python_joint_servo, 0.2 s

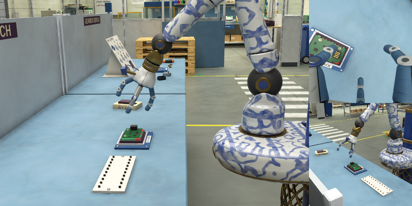R joints 19 10 7 124 -5 17 84, 519 -101 975, 46 -10 -88, -6 -99 9, 124, tips 0 -70 146, 60 35 147, -60 35 147. Torso joints 510. Base. Camera 357 1224 1311, 6 -97 -24, -100 -5 -2
arm.servo_j([0.329, 0.175, 0.122, 2.171, -0.081, 0.301, 1.465])
arm.gripper.move(0.124)
arm.move_thumb(0.000, -0.070, 0.146)
arm.move_index(0.060, 0.035, 0.147)
arm.move_middle(-0.060, 0.035, 0.147)
torso.move(0.510)
base.move(0.000, 0.000, 0.000)

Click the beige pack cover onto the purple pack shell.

arm.servo_j([0.336, 0.177, 0.125, 2.169, -0.074, 0.302, 1.455])
arm.move_thumb(0.000, -0.069, 0.146)
arm.move_index(0.061, 0.035, 0.147)
arm.move_middle(-0.061, 0.035, 0.147)
base.move(0.000, -0.007, 0.000)
